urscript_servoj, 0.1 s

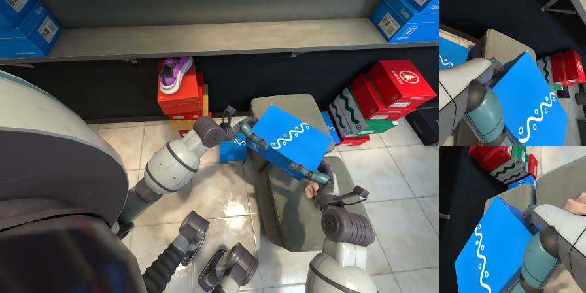R joints 20 24 -12 127 29 -50 99, 587 -86 624, 35 90 -28, 69 -44 -57, 119, tips 22 -44 130, 30 159 131, 6 161 131. L joints 19 12 -4 127 32 -56 85, 591 86 630, 35 -89 -28, -71 -45 55, 119, tips 21 44 130, 30 -160 131, 5 -161 131. Torso joints 282. Base. Head 37 65. Camera 227 36 1208, 33 26 -91, 61 -79 0
servoj([0.3548, 0.4199, -0.2080, 2.2188, 0.5097, -0.8657, 1.7309]) # right
rq_move(0) # right
set_thumb([0.022, -0.044, 0.130]) # right
set_index([0.030, 0.159, 0.131]) # right
set_middle([0.006, 0.161, 0.131]) # right
servoj([0.3344, 0.2151, -0.0759, 2.2239, 0.5556, -0.9838, 1.4811]) # left
rq_move(0) # left
set_thumb([0.021, 0.044, 0.130]) # left
set_index([0.030, -0.160, 0.131]) # left
set_middle([0.005, -0.161, 0.131]) # left
set_torso([0.282])
set_base([0.000, 0.000, 0.0000])
set_head([0.6531, 1.1360])

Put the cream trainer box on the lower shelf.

servoj([0.3848, 0.4685, -0.2506, 2.1858, 0.6510, -0.7960, 1.6720]) # right
set_index([0.031, 0.148, 0.138]) # right
set_middle([0.008, 0.134, 0.141]) # right
servoj([0.3552, 0.2525, -0.1033, 2.1879, 0.6941, -0.9519, 1.4318]) # left
set_index([0.029, -0.148, 0.138]) # left
set_middle([0.007, -0.136, 0.142]) # left
set_base([0.001, -0.008, 0.0202])
